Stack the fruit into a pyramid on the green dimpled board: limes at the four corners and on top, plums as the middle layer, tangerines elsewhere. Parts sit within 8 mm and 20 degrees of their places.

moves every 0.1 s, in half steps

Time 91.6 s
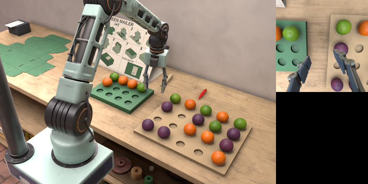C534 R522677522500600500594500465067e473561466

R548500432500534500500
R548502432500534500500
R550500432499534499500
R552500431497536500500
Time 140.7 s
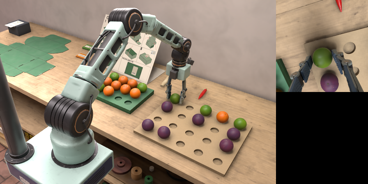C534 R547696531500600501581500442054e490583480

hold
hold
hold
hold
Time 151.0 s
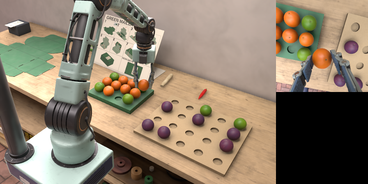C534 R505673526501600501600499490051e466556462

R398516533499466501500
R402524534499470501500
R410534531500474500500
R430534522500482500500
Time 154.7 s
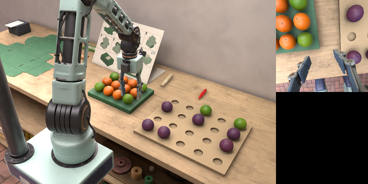C534 R494677510502600497588496453067e457550455

R527504457497536497500
R528504458500534497500
R527504460500534497500e496496493
R526506458497534497500
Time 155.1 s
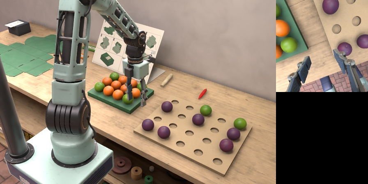C534 R500678500503600496572495431067e457549452

R526508458497534497500
R528510458499534499500
R526512458499532499500
R528514458497534497500
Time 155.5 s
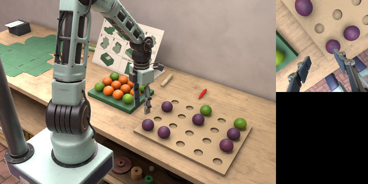C534 R506680491503600494552493415067e459549452

R527518457497532497500
R526520461499524499500
R522520465499516499500
R514512480499510499500
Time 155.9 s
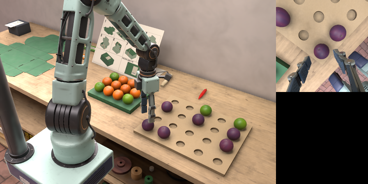C534 R511684482503600492534492406067e461550453

R504504493
hold
hold
R499516504501498499500
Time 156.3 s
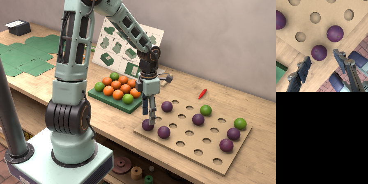C534 R512685482503600492533491406067e461550453

R499532507
R497542506
R499542504
R499534501
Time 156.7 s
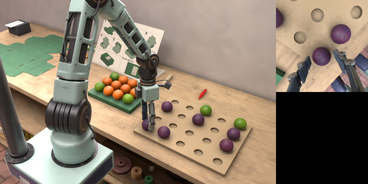C534 R511694483503600492533491406067e464554459

R500526500501500501493
R500514500
R500506500
hold
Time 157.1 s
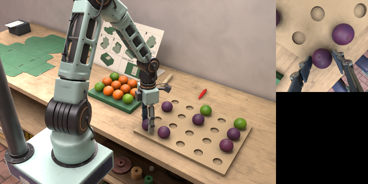C534 R511697483503600493533492406060e466556461

hold
R500500500500498500488
hold
hold
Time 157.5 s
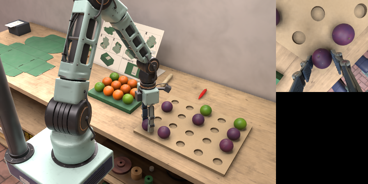C534 R511697483503600493534492406052e466556461

hold
hold
hold
R500476500
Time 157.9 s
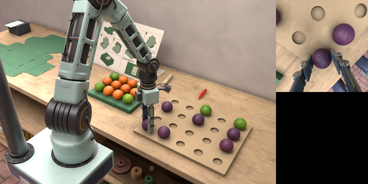C534 R511697483503600492534492406050e466556461

R499454501
R496442507
R489442520500496500500
R474454545500490500500
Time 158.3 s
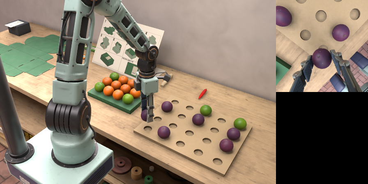C534 R510684486503600493536493407050e461551454

R458474568501484501500
R446486584501480501500
R442492585501480501500
R439492585503480503500
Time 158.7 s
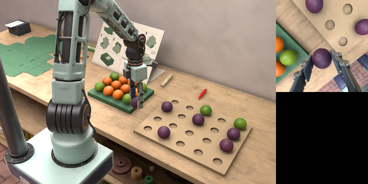C534 R498681504503600494550494413050e456551457

R439488585503478503500
R439482585503478503500
R439478585503478503500e475512523
R440480587503478503500
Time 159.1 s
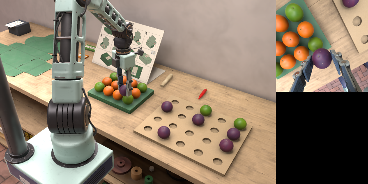C534 R484677523502600496564496423050e451554462

R443486587503480503500
R446494586503480503500
R443496589504480504500
R442494588504478501500
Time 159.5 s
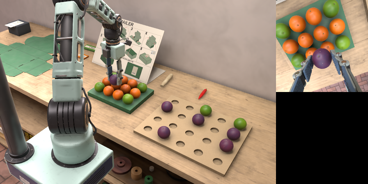C534 R472675543501600498575498434050e448560471

R444492579504480501500
R455492562503484503500
R472496545503490503500
R485498524501494501500
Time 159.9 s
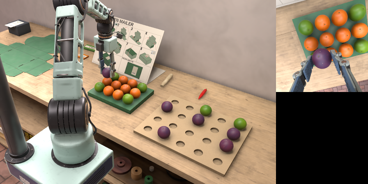C534 R463674555500600499582500442050e446566478

R495498506
R500498500503500500500
hold
hold
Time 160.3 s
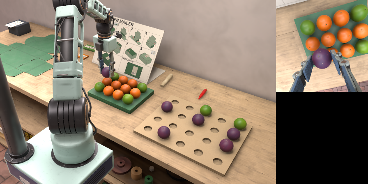C534 R463674556500600500582500443050e446566478

hold
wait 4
R501514499
R503530497
R501542499
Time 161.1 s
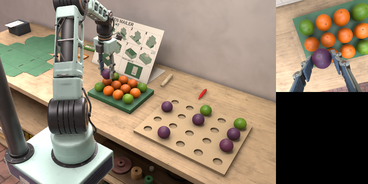C534 R463677555500600500582500442050e446567479

R501542499
R501536499
R500524500
R500512500
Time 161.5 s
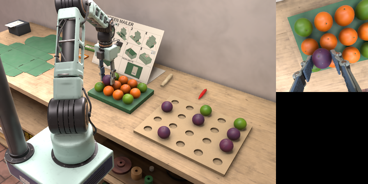C534 R463685555500600500582500443050e446570481

R500506500499500501512
hold
hold
hold
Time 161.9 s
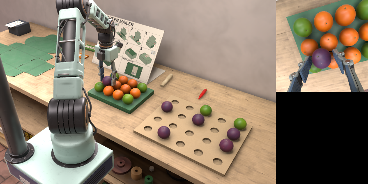C534 R463686555500600500582500443062e447571482

hold
hold
R499478499
R501452496
R514436483
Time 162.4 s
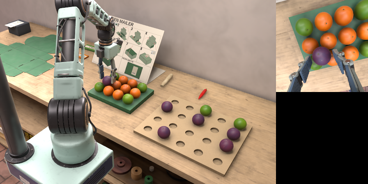C534 R463681555500600500582500442062e447568480

R527436465
R546452442500504500500
R560474422500506500505
R567494415499508499500e514464450
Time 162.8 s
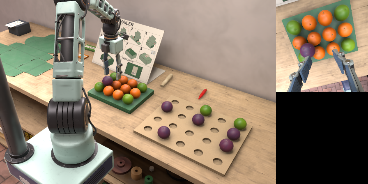C534 R473671543500600500580500441062e450558469

R567504415499508499500e514470456
R567510415500510500500e520474458
R570510412500510500500
R567510415499508499500
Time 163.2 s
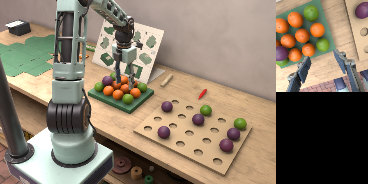C534 R487672523500600501576501435067e454552459

R567510415499508499500
R568510413497510500500
R567512412497510500500
R565512413499508499500
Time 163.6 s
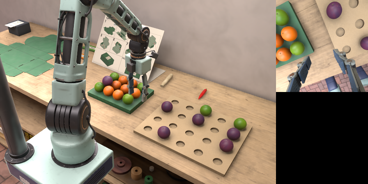C534 R502675504500600500571500430067e459549451

R565512416499508499500
R567516415500510500500
R567520415500510500500
R564526417499508499500
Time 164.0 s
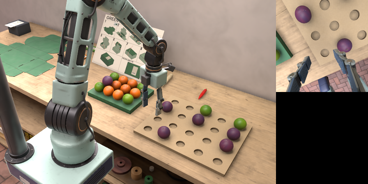C534 R517678485500600501567501425067e465548447

R560530425499506499500
R546530439499504499500
R533524457
R518514478
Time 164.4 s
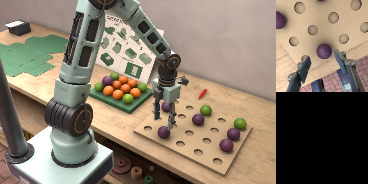C534 R527684471500600500564500423067e473550447

hold
hold
hold
hold
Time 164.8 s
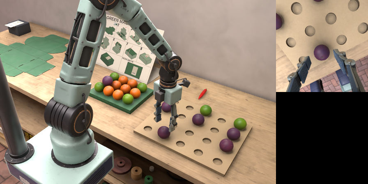C534 R528685471500600500564500423067e473550447

R500516500500502500500
R499532501
R499542501
R499544501
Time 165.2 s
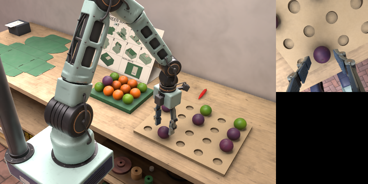C534 R528691471500600500563500423067e476553450

R499536499
R500526500501500501493
R499514501
R500506500
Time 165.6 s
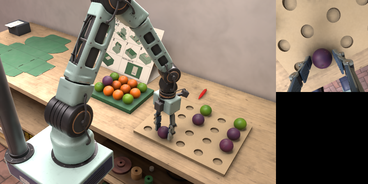C534 R528697471500600500563501423060e480555453

hold
R500500500
R500500500500500500488
hold
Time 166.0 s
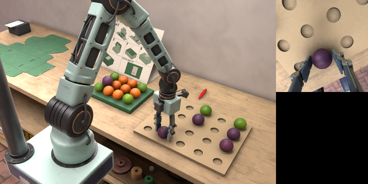C534 R528697471500600500563501423055e480555453

hold
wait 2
R500500500500500500497
hold
hold
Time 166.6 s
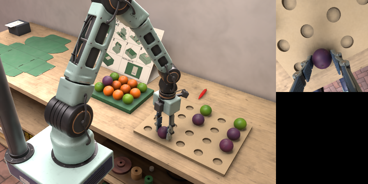C534 R528697471500600500563501423050e480555453

R500478500e480490498
R499456501e467482488
R497446509e465478478
R493446519e467480480
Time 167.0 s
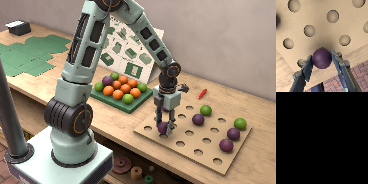C534 R527690472500600501563501423050e475552450

R483462544499496499500
R472482570499492499500
R467490587499490501500
R463490594500490500500
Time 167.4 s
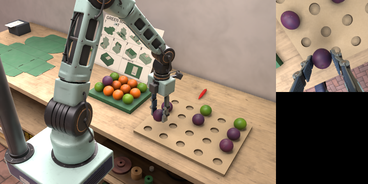C534 R522684485500600500567500426050e469552452

R460486597500490500500
R459486596500492500500
R462484596501492501500
R462484596501490501500
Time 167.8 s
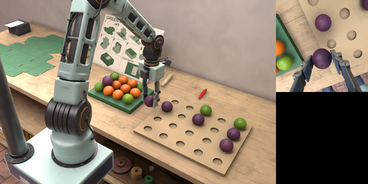C534 R513680507500600499572499431050e465554460

R462484596501490501500
R462486596501490499500
R463488597501490499500
R462488596501490501500
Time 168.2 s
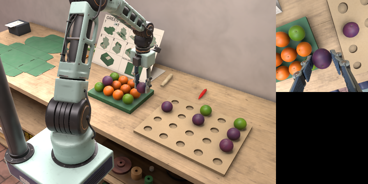C534 R505677528501600499577499436050e462560469

R465488593501490501500
R464486587501492501500
R471490569501494499500
R480492550501494499500
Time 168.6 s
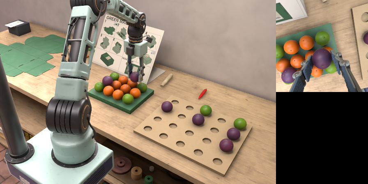C534 R497675547500600499581499441050e460567477

R491496527
hold
hold
hold
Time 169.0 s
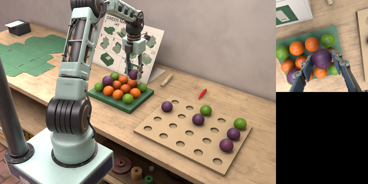C534 R496674550500600499582499443050e460569479

R499514499501500501500
R499528499
R500540497501500501500
R500540497
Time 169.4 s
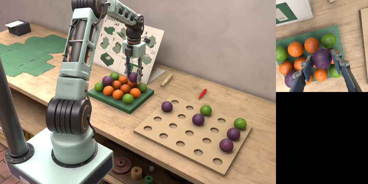C534 R496680550499600500582501443050e461570480

R501534499e496512513
R500524500
R500514500
R499506499500500500511
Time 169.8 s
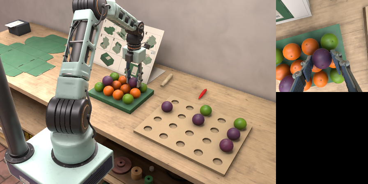C534 R496686550499600500582501443050e461572482

hold
hold
hold
hold
hold
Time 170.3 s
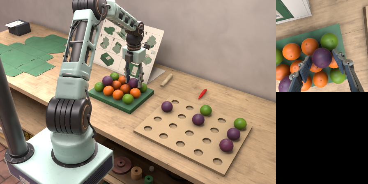C534 R496686550499600501582501443061e460572482

R500480500
R501456499
R512440490
R528440477
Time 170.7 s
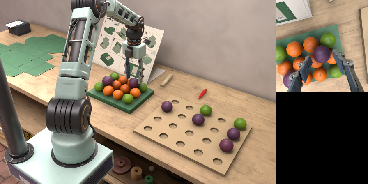C534 R497678549500600501582501443061e460569479

R550460456500502500500
R566484439500506500506
R574506433500506500500
R576518434499506499500
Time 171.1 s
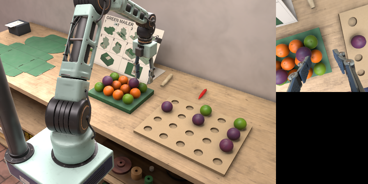C534 R510673537500600501580501440067e465563472

R575526436499506499500
R576532434499506499500
R573536434500506500500
R566536441500504500500
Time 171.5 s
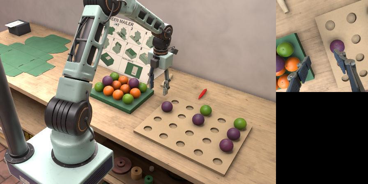C534 R527680523500600501577501436067e474563470

R552532453499504499500
R533524468
R516514483
hold
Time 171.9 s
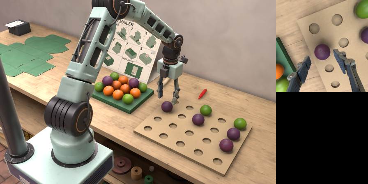C534 R535685515500600500576500435067e479565469

hold
hold
hold
hold
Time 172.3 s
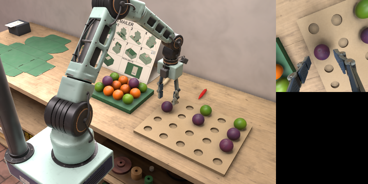C534 R535685515500600500576500435067e479565469

R501514501
R501530501
R501540501
R500540500501500501500e508522518
